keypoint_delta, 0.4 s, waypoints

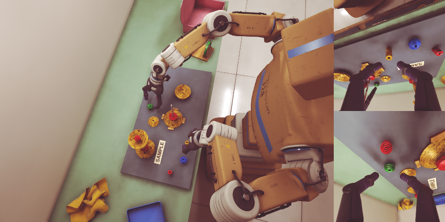R -153 956 438, -30 91 -28, 66 -1 -75, 48, tips 0 -32 146, 0 32 147. L 15 937 238, -32 93 18, -48 0 -88, 34, tips 0 26 146, 0 -24 147. Base. Camera 1853, -7 92 38, 100 8 0

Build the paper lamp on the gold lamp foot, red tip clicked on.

R497503498502499497495500503t500500500i500500500 L502532500501499503496500495t500500500i500500500 B500500500
